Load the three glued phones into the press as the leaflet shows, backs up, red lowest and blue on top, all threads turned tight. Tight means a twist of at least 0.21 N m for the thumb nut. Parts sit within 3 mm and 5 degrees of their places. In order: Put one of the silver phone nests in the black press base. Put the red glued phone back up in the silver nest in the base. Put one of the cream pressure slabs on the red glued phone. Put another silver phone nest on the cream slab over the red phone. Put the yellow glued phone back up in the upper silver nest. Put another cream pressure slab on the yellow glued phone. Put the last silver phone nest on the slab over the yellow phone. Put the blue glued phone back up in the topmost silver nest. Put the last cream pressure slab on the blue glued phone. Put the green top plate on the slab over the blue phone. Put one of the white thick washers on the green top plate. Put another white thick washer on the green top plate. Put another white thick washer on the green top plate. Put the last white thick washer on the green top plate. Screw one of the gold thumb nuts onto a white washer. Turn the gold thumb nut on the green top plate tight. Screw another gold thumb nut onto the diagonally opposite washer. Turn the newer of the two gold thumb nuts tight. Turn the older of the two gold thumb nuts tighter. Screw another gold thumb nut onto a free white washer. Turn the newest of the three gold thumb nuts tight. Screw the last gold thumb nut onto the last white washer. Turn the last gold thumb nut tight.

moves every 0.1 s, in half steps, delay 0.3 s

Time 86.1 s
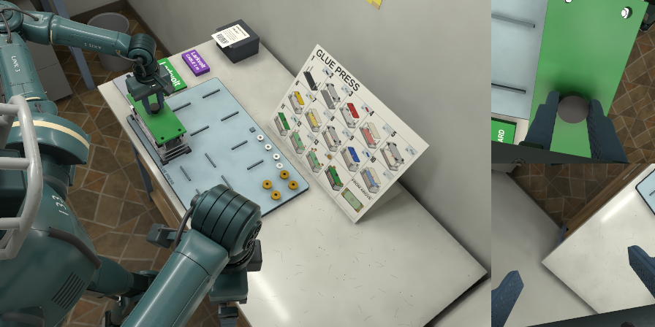C557 R499655298501600501493499600110e457616237 L444732445500600500417500445029e371657441

L502522499
L499518498
L499508498
L499504498501500502500
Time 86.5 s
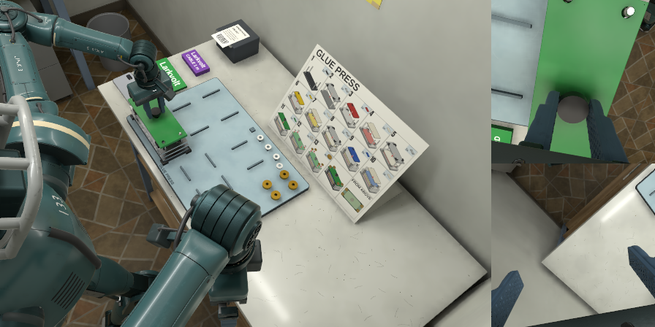C557 R499655298501600501493499600110e457616237 L444737445500600500417500445029e373657442

hold
hold
L499496498
L499490498
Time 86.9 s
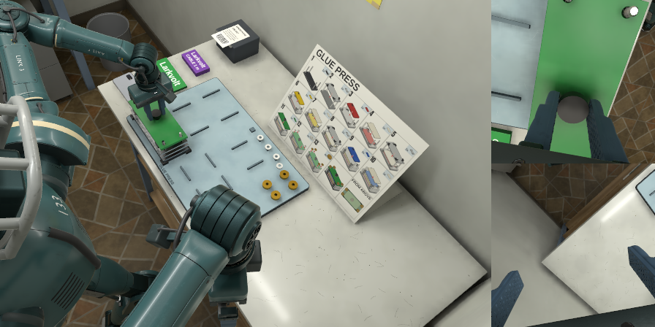C557 R499655298501600501493499600110e457616237 L444738445500600500417500445029e374657442

L500492500
L500500500
L500506500
L500506500
L500502500
